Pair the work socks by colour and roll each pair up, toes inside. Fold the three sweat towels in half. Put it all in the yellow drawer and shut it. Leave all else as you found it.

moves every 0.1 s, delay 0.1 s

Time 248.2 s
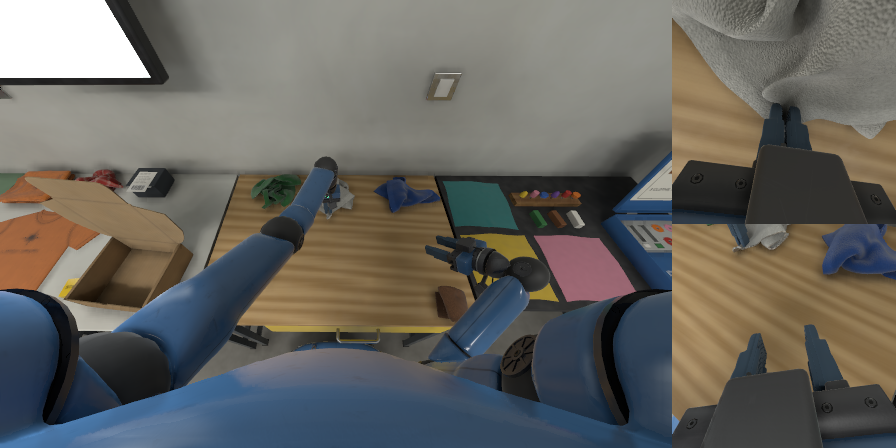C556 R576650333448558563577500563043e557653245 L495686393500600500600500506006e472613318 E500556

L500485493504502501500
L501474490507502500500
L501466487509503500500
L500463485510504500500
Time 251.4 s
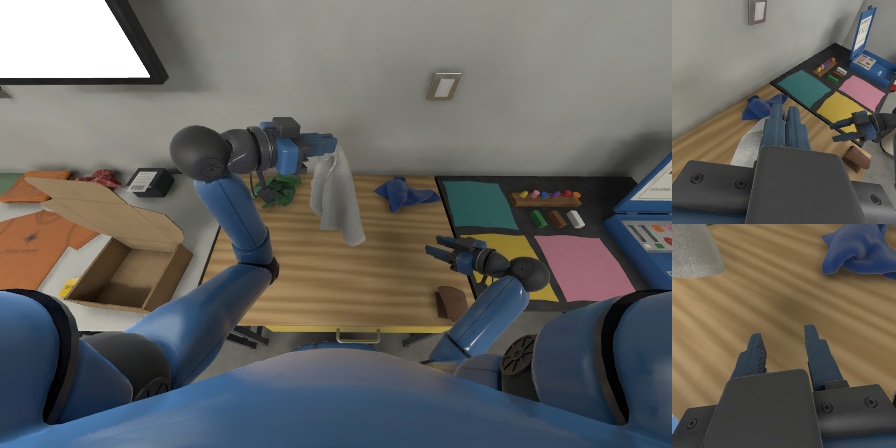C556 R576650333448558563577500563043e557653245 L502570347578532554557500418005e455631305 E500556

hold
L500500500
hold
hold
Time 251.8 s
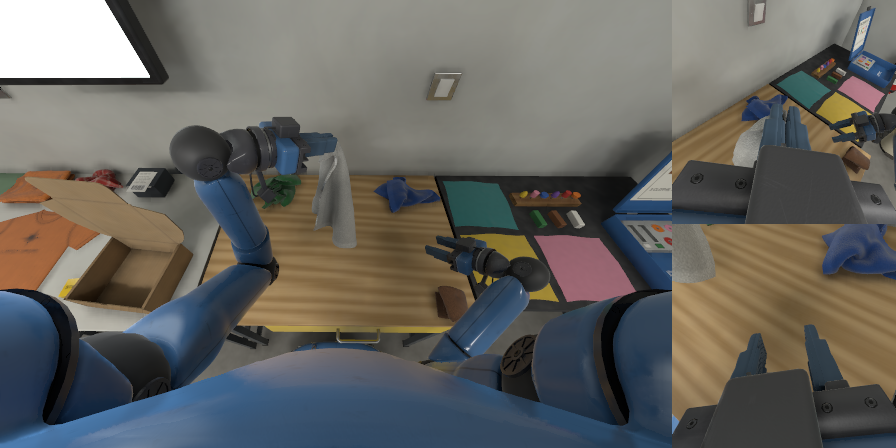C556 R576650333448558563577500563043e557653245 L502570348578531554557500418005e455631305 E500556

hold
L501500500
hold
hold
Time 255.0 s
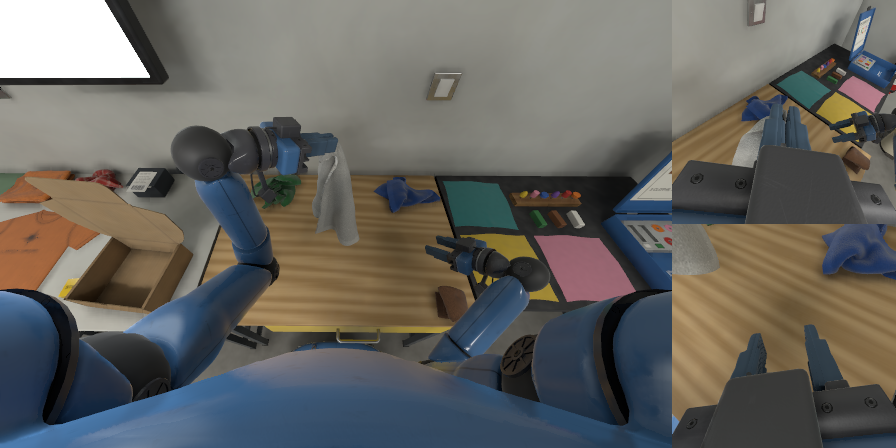C556 R576650333448558563577500563043e557653245 L502570348578531554557500418005e455631305 E500556

hold
hold
hold
hold
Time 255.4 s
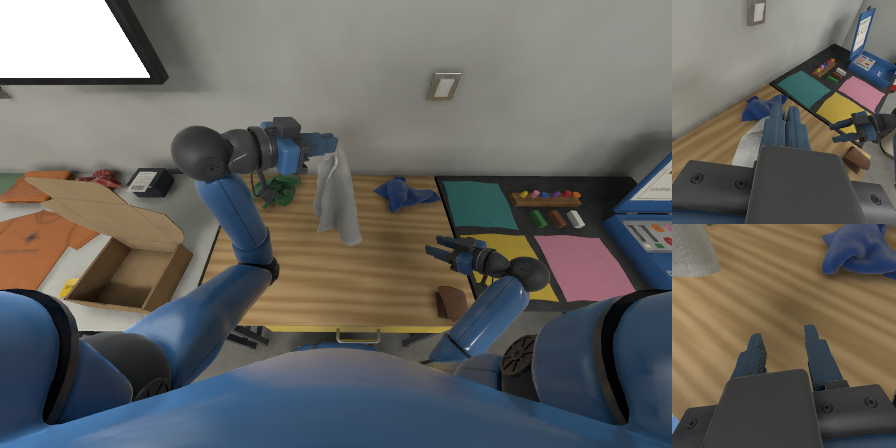C556 R576650333448558563577500563043e557653245 L502570348578531554557500418005e455631305 E500556

hold
hold
hold
hold
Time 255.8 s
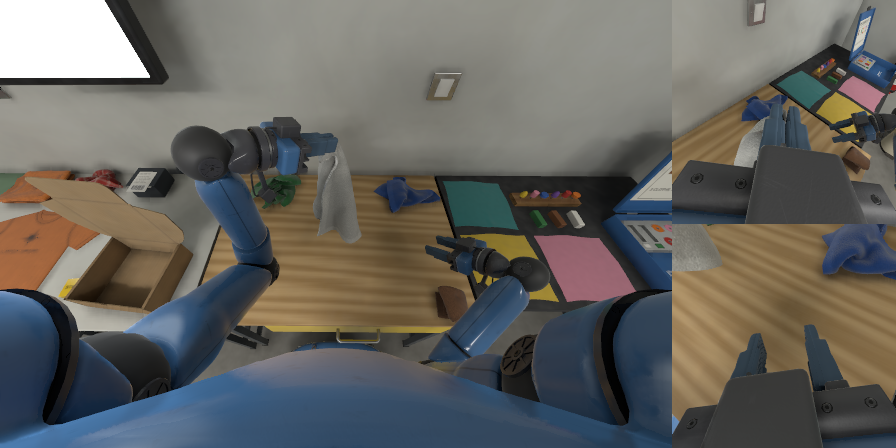C556 R576650333448558563577500563043e557653245 L502570348578531554557500418005e455631305 E500556

hold
hold
hold
hold
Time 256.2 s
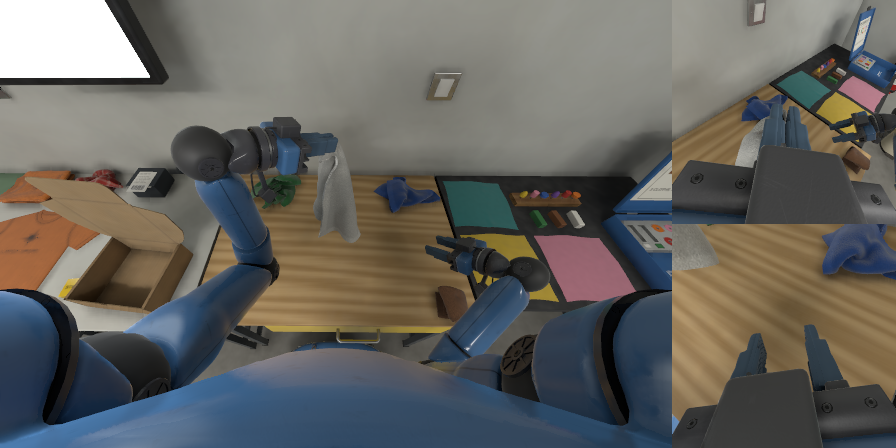C556 R576650333448558563577500563043e557653245 L502570348578531554557500418005e455631305 E500556

hold
hold
hold
hold
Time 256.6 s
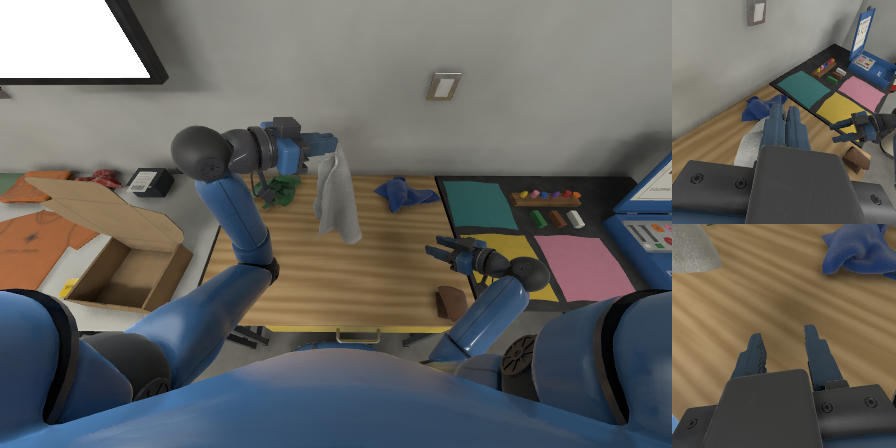C556 R576650333448558563577500563043e557653245 L502570348578531554557500418005e455631305 E500556

hold
hold
hold
hold
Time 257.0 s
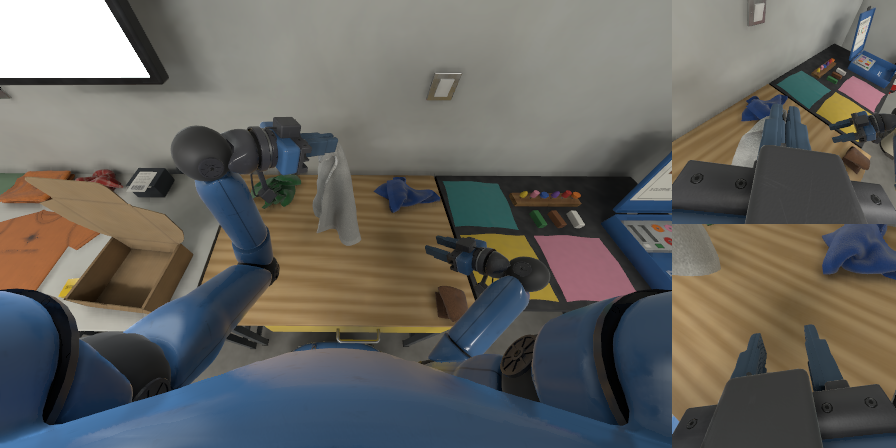C556 R576650333448558563577500563043e557653245 L502570348578531554557500418005e455631305 E500556

hold
hold
hold
hold
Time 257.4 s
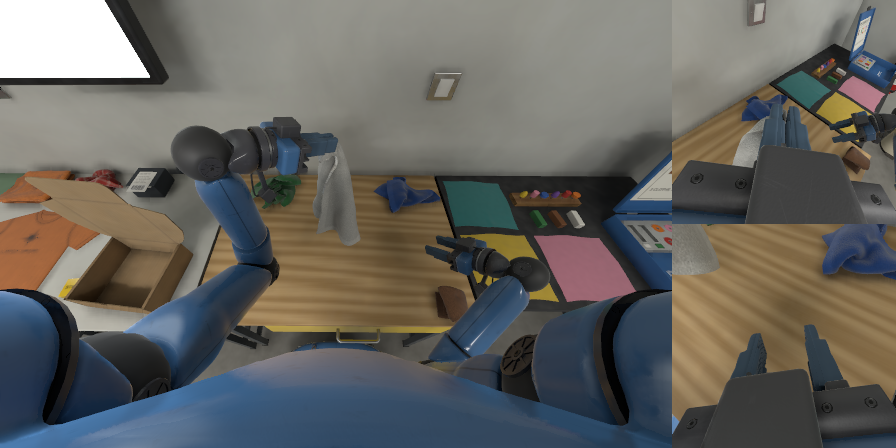C556 R576650333448558563577500563043e557653245 L502570348578531554557500418005e455631305 E500556

hold
hold
hold
hold
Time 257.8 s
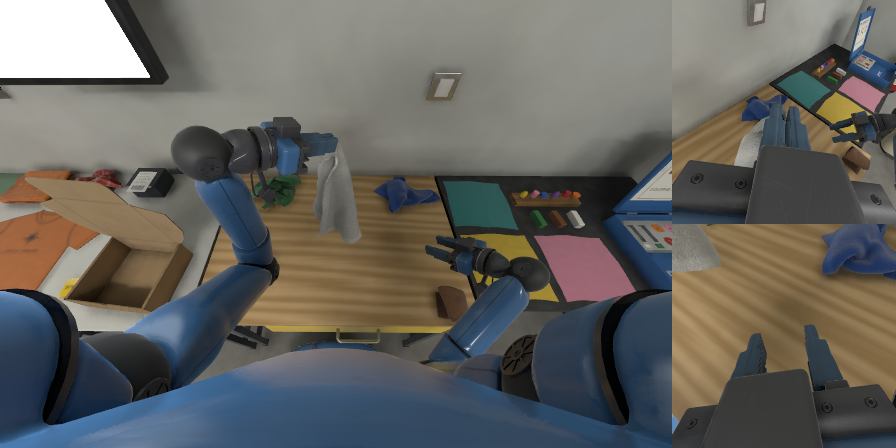C556 R576650333448558563577500563043e557653245 L502570348578531554557500418005e455631305 E500556

hold
hold
hold
hold
hold
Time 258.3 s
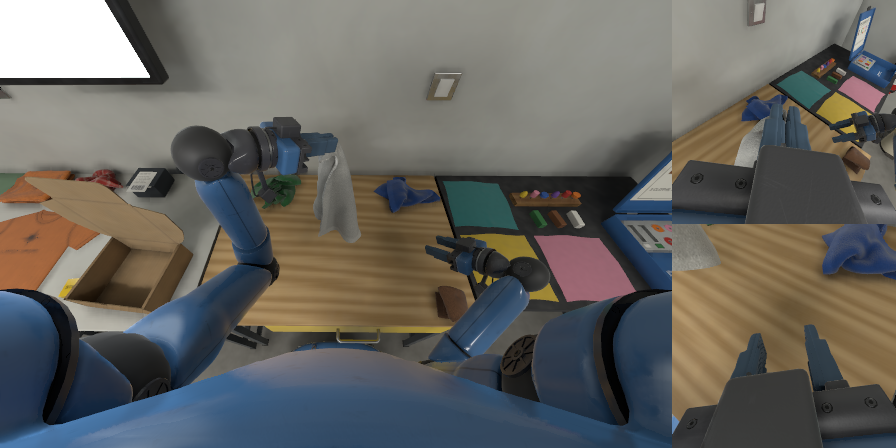C556 R576650333448558563577500563043e557653245 L502570348578531554557500418005e455631305 E500556

hold
hold
hold
hold
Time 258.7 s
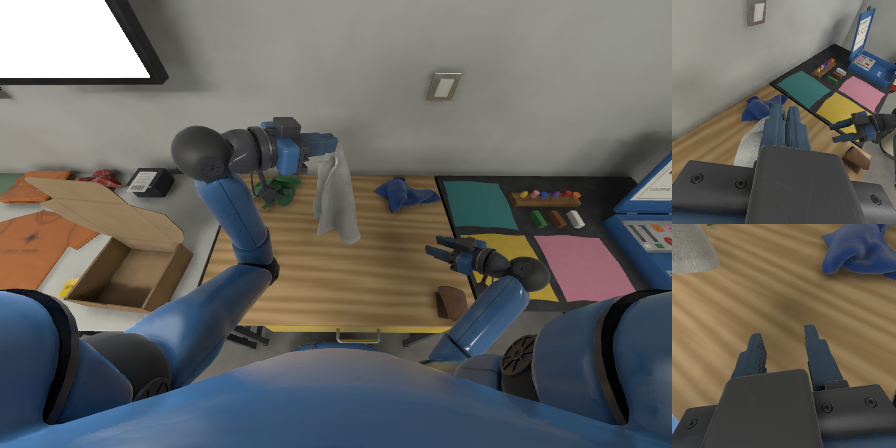C556 R576650333448558563577500563043e557653245 L502570348578531554557500418005e455631305 E500556

hold
hold
hold
hold
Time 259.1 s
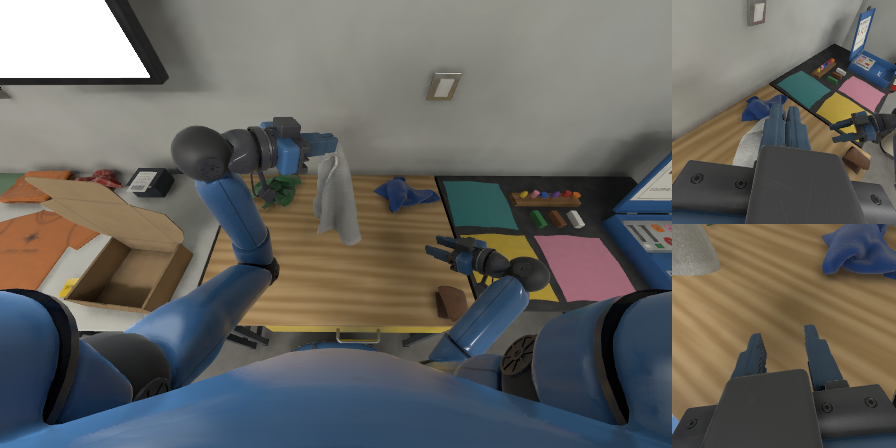C556 R576650333448558563577500563043e557653245 L502570348578531554557500418005e455631305 E500556

hold
hold
R500497500
R500494500e500494500 Le499499494
R500491500e499489499 Le499499489
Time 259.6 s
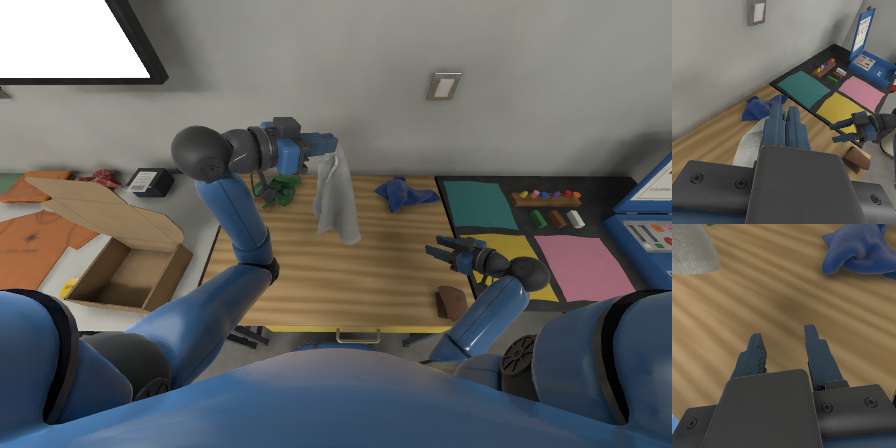C556 R576650333448558563578500563043e557653245 L502570348578531554557500418005e455631305 E500556

R500489499e499487499 Le498499485
R499486499e500486500 L500501499e498498484
R500483500e500483500 Le498497481
R500482500e500481500 Le498496479
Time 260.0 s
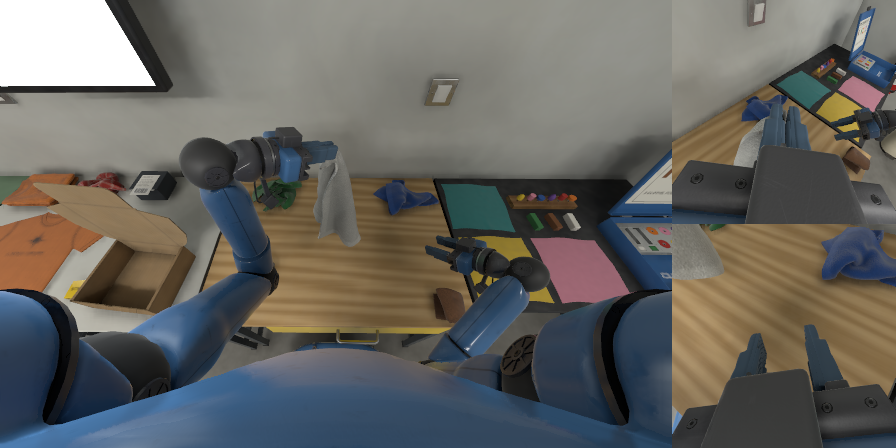C556 R576650333448558563577500563043e557653245 L502576348578531554557500418005e454636299 E500556

R500481500e500480500 Le498494478
R500480499e500480500 Le498493478
R500480499e500480500 Le498492478
R500480500e500480500 Le498492478
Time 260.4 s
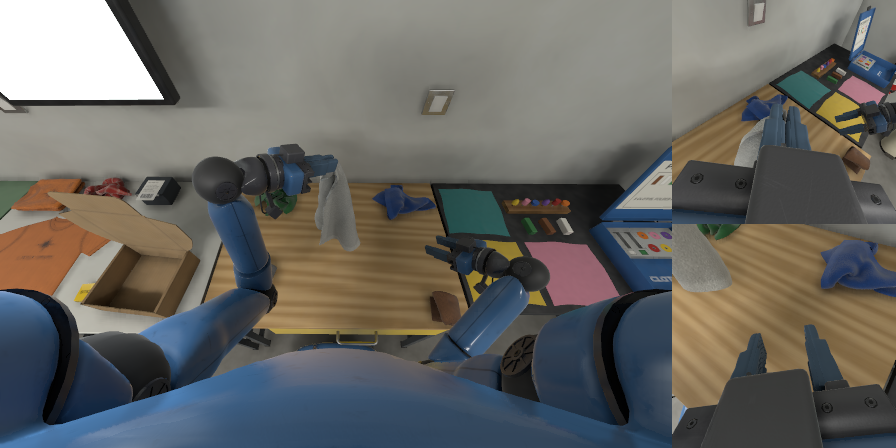C556 R576650333448558563577500563043e557653245 L502585348578531554557500418005e453642290 E500556

R500481500e500480500 Le498491478
R500483500e500482500 L500499500e498491480
R500485500e500484500 Le498491483
R500487500e500487500 Le498492486
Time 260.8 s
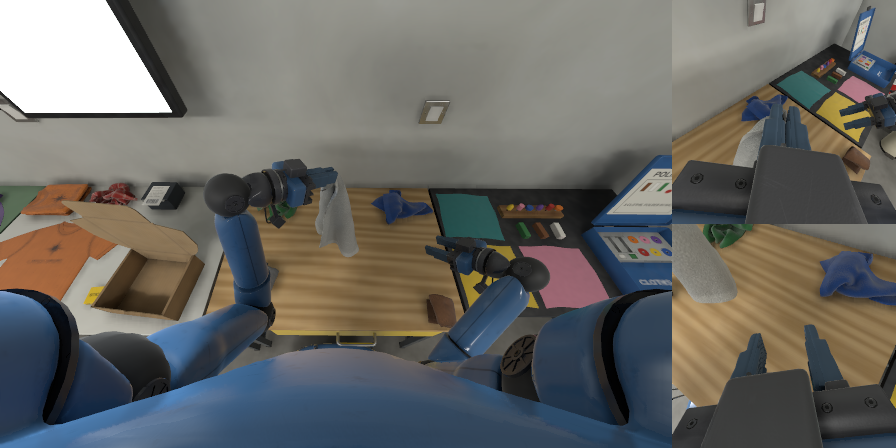C556 R576650333448558563577500563043e557653245 L502593348578531554557500418005e452646281 E500556

R500489500e500490500 Le499494489
R500492500e500493500 L499499500
hold
L500499500
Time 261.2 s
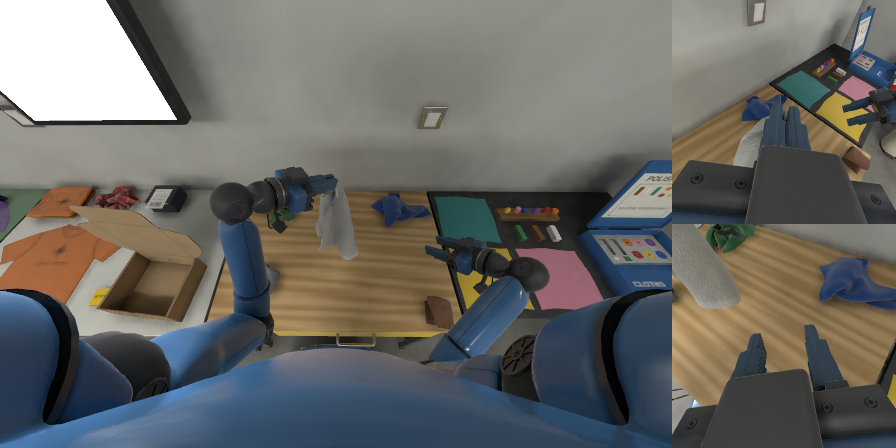C556 R576650333448558563577500563043e557653245 L502598348578531554557500418005e452648276 E500556

hold
hold
hold
hold
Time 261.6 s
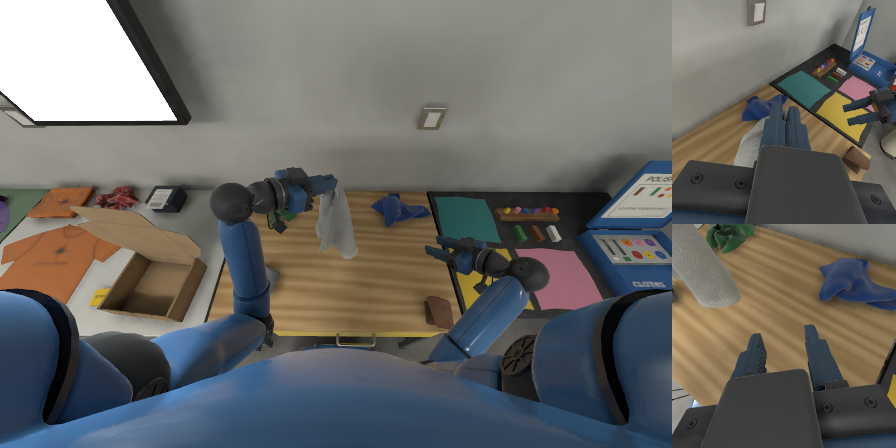C556 R576650333448558563577500563043e557653245 L502598348578531554557500418005e452648275 E500556

hold
hold
hold
hold
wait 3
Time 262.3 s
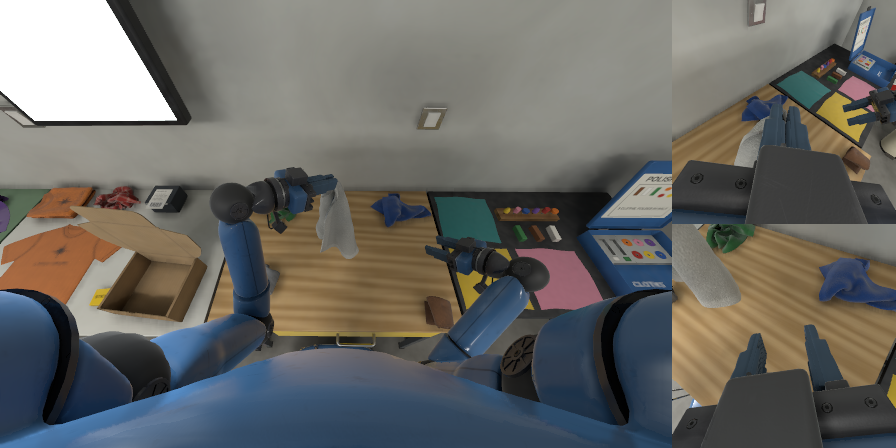C556 R576650333448558563577500563043e557653245 L502598348578531554557500418005e452648275 E500556

hold
hold
hold
hold
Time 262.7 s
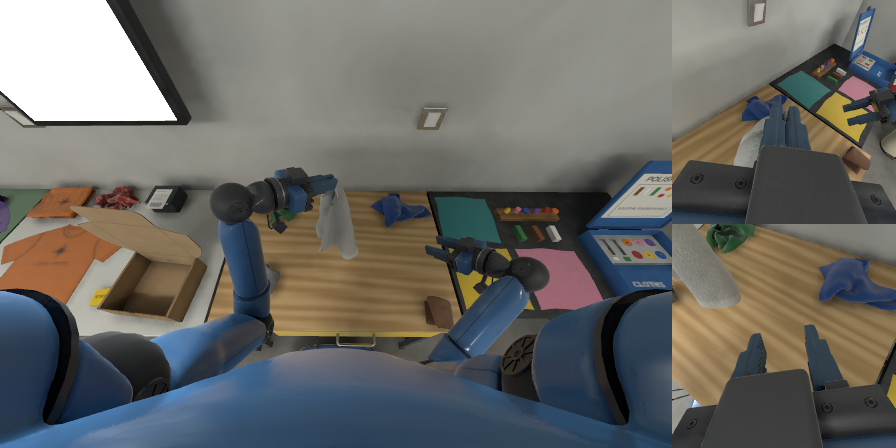C556 R576650333448558563577500563043e557653245 L502598348578531554557500418005e452648276 E500556

hold
hold
hold
hold
R501502501500501500500 L503499504500497500500
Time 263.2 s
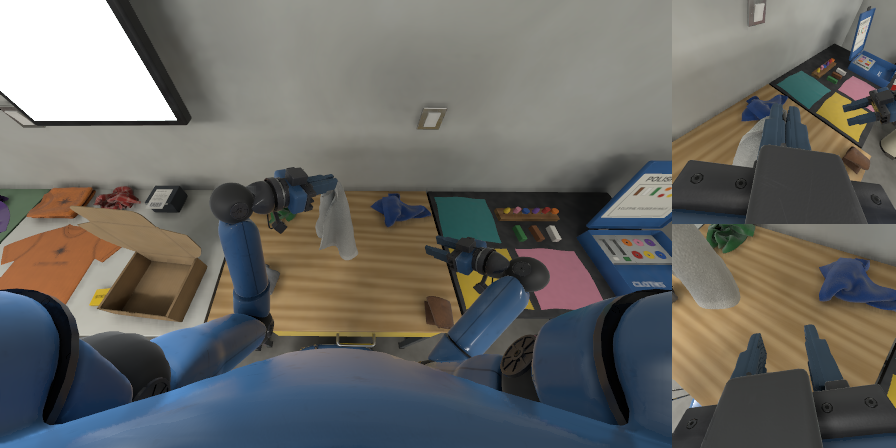C556 R576650333448558563577500563043e557653245 L502598348578531554557500418005e452648276 E500556

R502506502500502500500 L507498510500494500500
R502510505500504500500 L511497516500491500500
R503512507501505500497 L513497521500488500500
R503513508501506500500 L514497522500487500500
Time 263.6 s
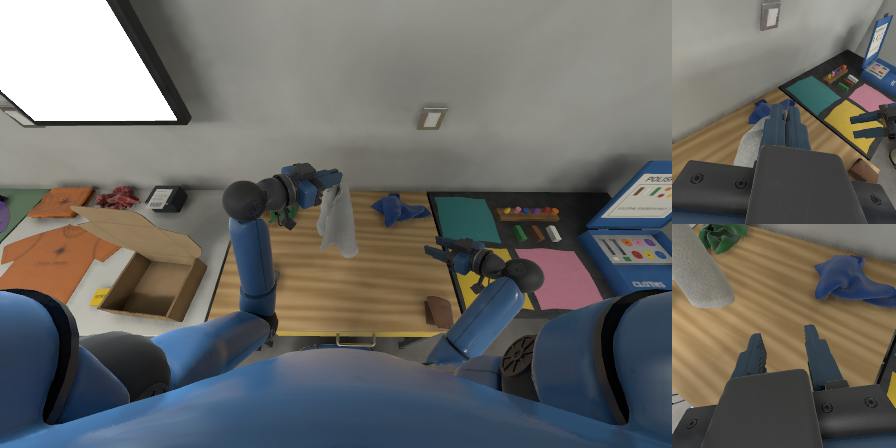C556 R577654335451558566580500560043e556653244 L505597353572531562565500424005e455648277 E500556

R503513509500506500500 L515497521500486500500
R502512510500506500500 L514497521500486500500
R502511511501506500500 L514497521501487500500
R501510511501506500500 L514497521501487500500
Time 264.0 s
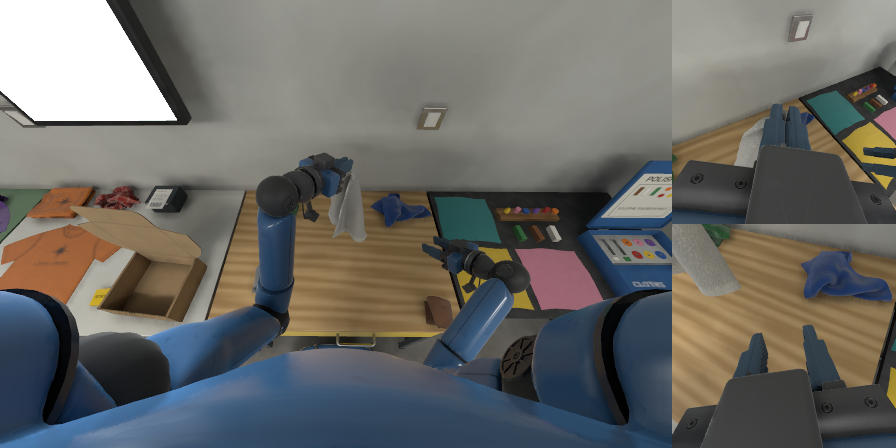C556 R578659339457557570585500552040e554653242 L512596363557532576580500440005e462646280 E500556

R501510511501506500500 L513497520500486500500
R500509513501507501500 L513496520500486500500
R498508515502508501500 L514496520500487500500
R495508518502509500500 L515496521500487500500
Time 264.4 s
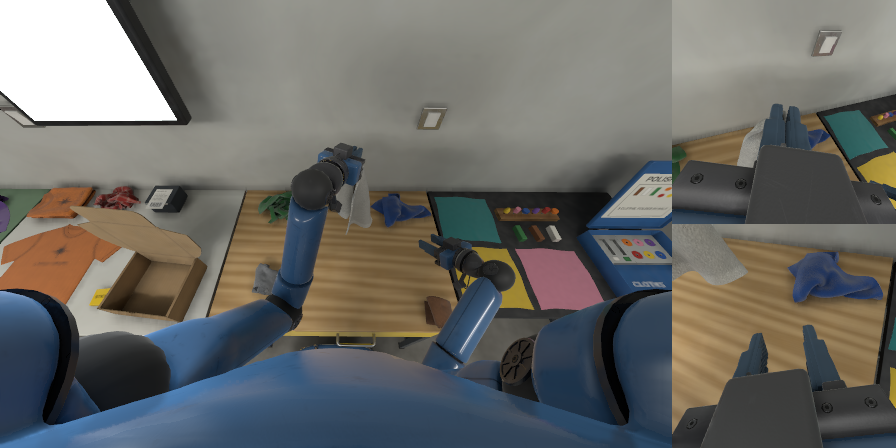C556 R578664345464556575590500543040e553653240 L518595372541531586590500457005e470643283 E500556

R492507519502509500500 L515496520500487500500
R489507520502509501500 L514497520501487500500
R487507520502509501497 L513497519501487500500
R485506518503509501500 L513497517500487500500
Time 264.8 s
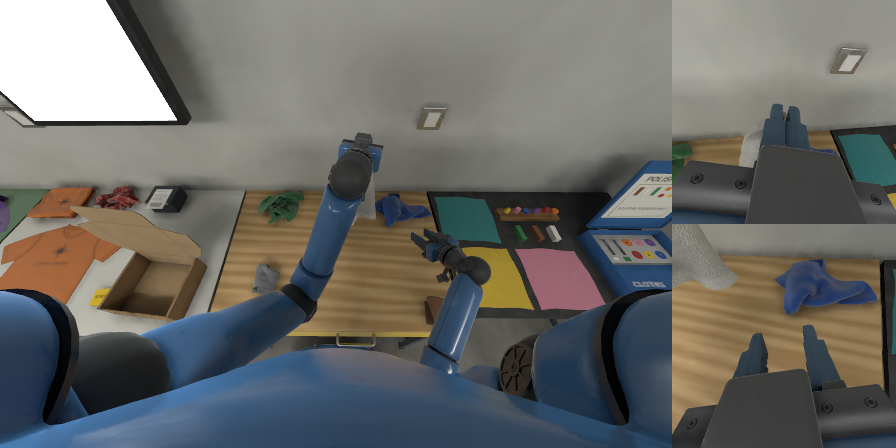C556 R575667353475553581595499530040e552653238 L525593382523531592597501476005e480638287 E500556

R483505516503509501500 L512497516500487500500
R480504515505509501500 L511498514500489500500
R477503513507508501500 L511499513500491500495
R472502511507508501500 L511499513500492500500
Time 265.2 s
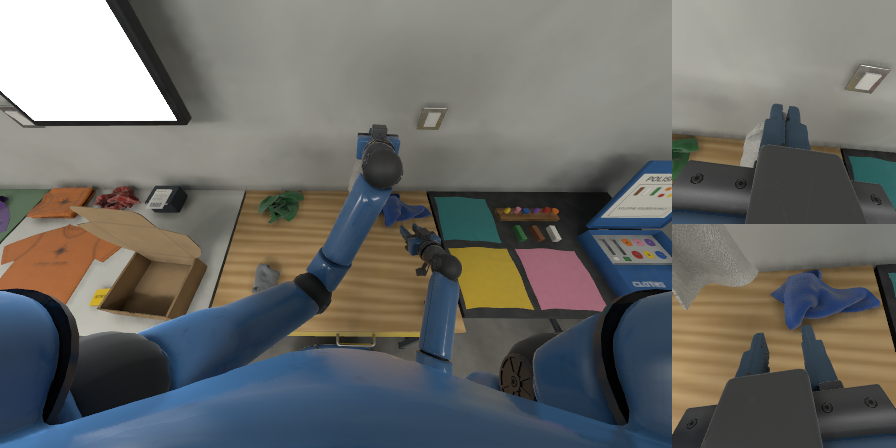C556 R566670361486548587599499517037e553653234 L530593389505531595600501494005e488631290 E500556

R468501509508508501500 L509499511501493500500
R467500507509508501500 L506500508501494500500
R469499504508507501500 L504500505500495499500
R472497501508506501500
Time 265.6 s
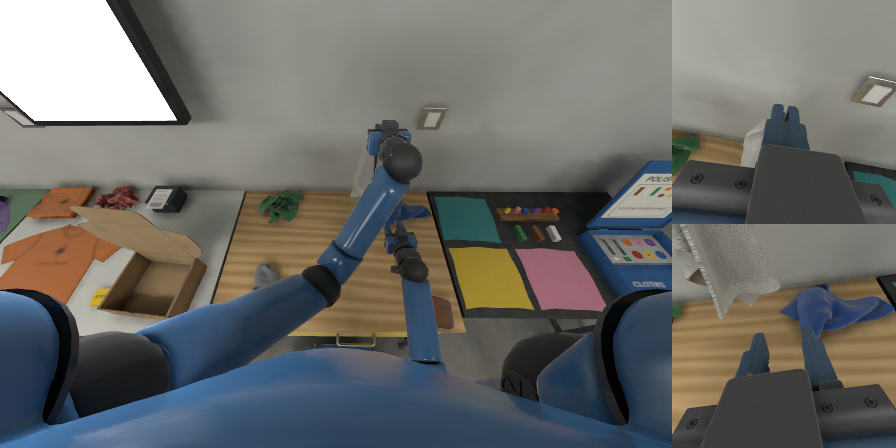C556 R553670365496537593600499504037e556652231 L534592393496530595600501504003e494626293 E500556

R475496499509505500500 L500499500500499500500
R476495498510504500500
R476493497509503500500
R476492496509504500500
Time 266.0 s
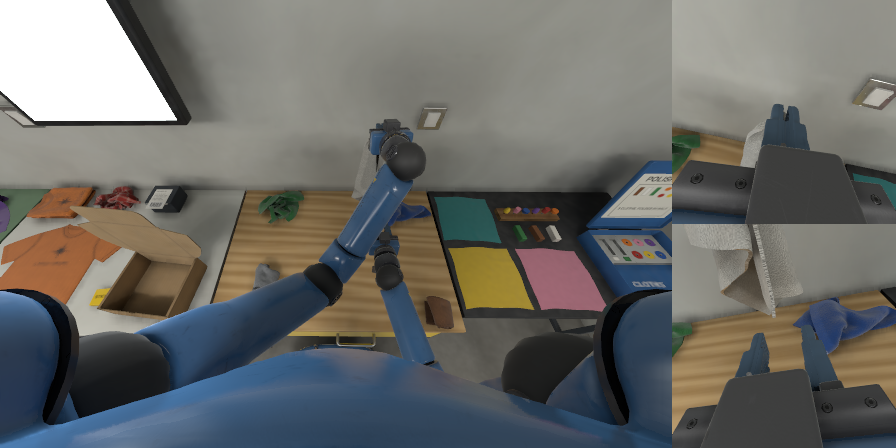C556 R541669364503524597600499497037e560652230 L534592394494531595600500506003e495625293 E500556

R478491495509504500500 L500500500
R483492495508503500500
R489494496506502500500
R495497497
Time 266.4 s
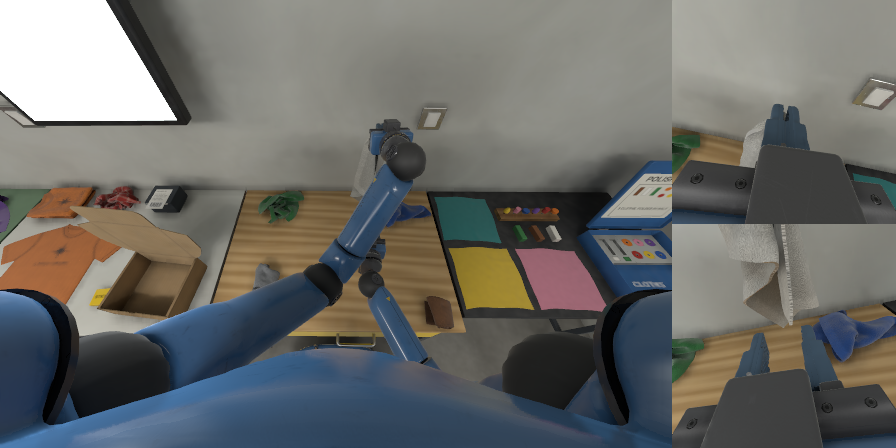C556 R532665362508512599600499492037e563652232 L534592394494531595600500506003e495625293 E500556

R499499499
hold
hold
hold
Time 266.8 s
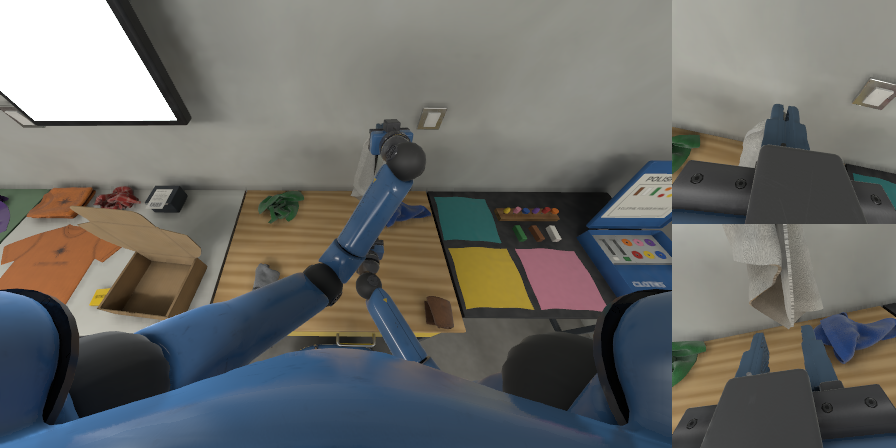C556 R532665362508510599600499492037e563652233 L534592394494531595600500506003e495625293 E500556

hold
hold
hold
hold
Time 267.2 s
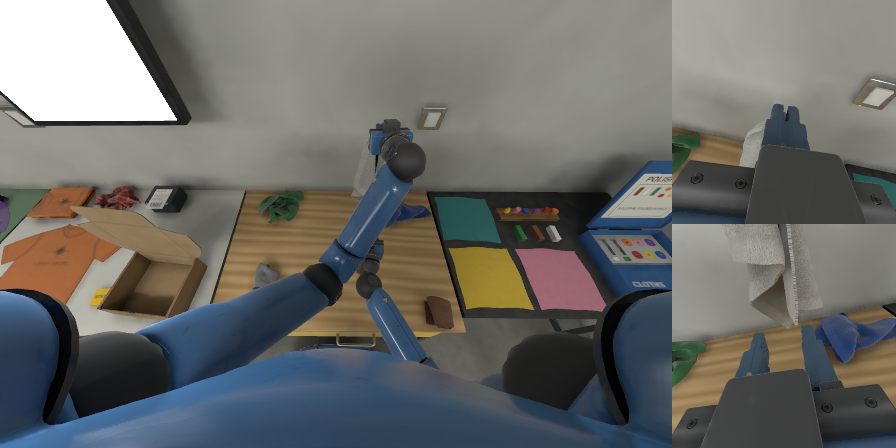C556 R532665362508511599600499492037e563652233 L534592394494531595600500506003e495625293 E500556

hold
hold
hold
hold
